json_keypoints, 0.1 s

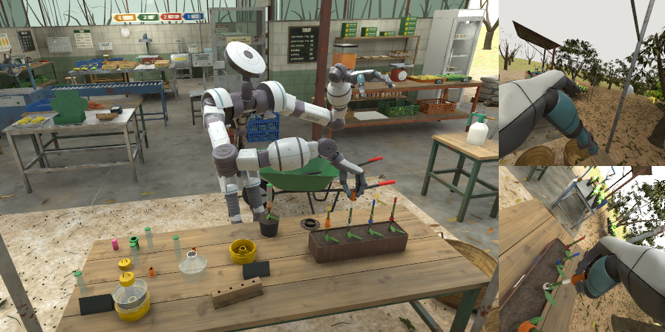R 817 81 327, 34 -12 -93, 42 91 4, 12, tips 20 41 153, 33 73 154, 9 73 154. L 590 450 714, 81 -20 -55, -49 -75 -44, 119, tips 21 14 152, 30 -130 154, 6 -130 154. Base. Camera 1609 -964 1041, -77 48 -42, 54 84 -2
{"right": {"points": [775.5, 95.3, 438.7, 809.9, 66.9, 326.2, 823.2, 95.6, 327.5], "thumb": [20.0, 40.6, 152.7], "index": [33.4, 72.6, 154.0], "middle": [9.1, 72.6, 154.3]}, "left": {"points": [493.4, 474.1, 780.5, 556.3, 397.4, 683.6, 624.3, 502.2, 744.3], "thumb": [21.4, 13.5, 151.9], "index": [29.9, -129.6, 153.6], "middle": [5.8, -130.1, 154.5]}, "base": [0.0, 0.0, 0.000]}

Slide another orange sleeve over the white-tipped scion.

{"right": {"points": [778.3, 91.0, 432.5, 811.1, 71.3, 318.4, 819.4, 89.4, 319.4], "thumb": [20.9, 51.3, 149.8], "index": [32.5, 67.8, 152.4], "middle": [8.4, 67.7, 152.0]}, "left": {"points": [493.7, 474.6, 780.2, 556.5, 397.9, 683.3, 624.6, 502.8, 744.0], "thumb": [21.3, 13.5, 151.9], "index": [29.9, -129.5, 153.6]}, "base": [0.1, 0.0, 0.000]}
